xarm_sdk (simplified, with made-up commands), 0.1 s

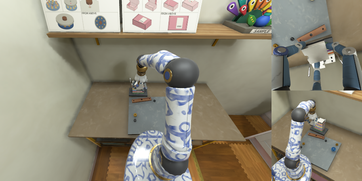R 539 127 226, 6 4 -100, 72 69 7, 61, tips 0 -41 147, 30 18 146, -34 21 147. Base. Camera 18 152 776, 66 1 -75, 1 -100 0
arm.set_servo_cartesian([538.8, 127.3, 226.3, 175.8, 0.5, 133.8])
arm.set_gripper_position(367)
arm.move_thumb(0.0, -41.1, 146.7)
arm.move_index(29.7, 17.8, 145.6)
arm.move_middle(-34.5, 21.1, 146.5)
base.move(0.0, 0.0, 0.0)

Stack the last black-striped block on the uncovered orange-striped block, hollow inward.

arm.set_servo_cartesian([589.2, 135.2, 242.3, 175.4, 0.8, 132.3])
arm.set_gripper_position(280)
arm.move_thumb(0.0, -33.7, 145.4)
arm.move_index(27.7, 16.8, 145.6)
arm.move_middle(-28.5, 12.1, 144.5)
